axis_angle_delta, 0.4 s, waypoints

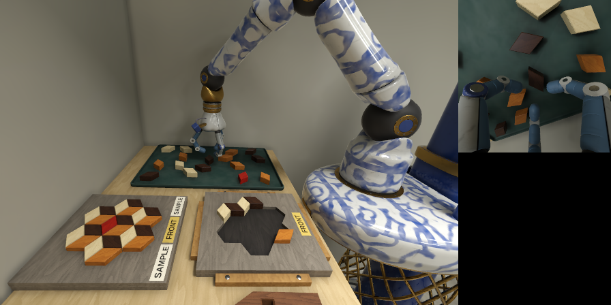R 488 -200 38, -1 0 -100, 51 -86 -1, 42, tips 0 -30 133, 25 15 133, -25 14 132. Base. Camera 462 467 338, -5 -91 -41, -100 3 5

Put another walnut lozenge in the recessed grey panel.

position: 0.2 -0.3 -2.3; rotation: -0.64 -0.76 -0.11 0.4; gripper: 4.2; thumb: 0.0 -0.1 0.0; index: 0.0 0.1 0.0; middle: 0.0 0.0 0.0
base: 0.0 0.0 0.0
